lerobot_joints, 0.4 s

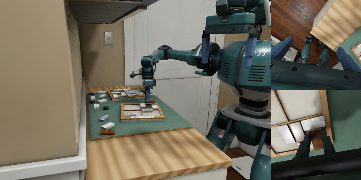R joints 69 99 -73 128 -90 85 -114, 296 -410 68, 0 0 -100, -60 -80 0, 28. L joints 133 18 -111 72 -50 98 -131, 480 96 336, 0 0 -100, 0 -100 0, 110. Torso joints 352. Base. Camera 1024 361 398, -62 -74 -25, -77 64 -1
{"right_j1.pos": 68.8, "right_j2.pos": 98.9, "right_j3.pos": -73.3, "right_j4.pos": 127.7, "right_j5.pos": -90.3, "right_j6.pos": 84.6, "right_j7.pos": -113.7, "right_grip.pos": 25, "left_j1.pos": 133.0, "left_j2.pos": 18.2, "left_j3.pos": -110.9, "left_j4.pos": 71.6, "left_j5.pos": -50.0, "left_j6.pos": 98.3, "left_j7.pos": -131.2, "left_grip.pos": 100, "t1.pos": 352.5, "forward.pos": 0.0, "left.pos": 0.0, "turn_left.pos": 0.0}

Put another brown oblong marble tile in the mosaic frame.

{"right_j1.pos": 71.9, "right_j2.pos": 101.6, "right_j3.pos": -77.7, "right_j4.pos": 128.7, "right_j5.pos": -90.8, "right_j6.pos": 83.5, "right_j7.pos": -116.0, "right_grip.pos": 20, "left_j1.pos": 133.0, "left_j2.pos": 18.2, "left_j3.pos": -111.0, "left_j4.pos": 71.6, "left_j5.pos": -50.1, "left_j6.pos": 98.3, "left_j7.pos": -131.2, "left_grip.pos": 100, "t1.pos": 352.5, "forward.pos": -0.1, "left.pos": 0.0, "turn_left.pos": 0.0}
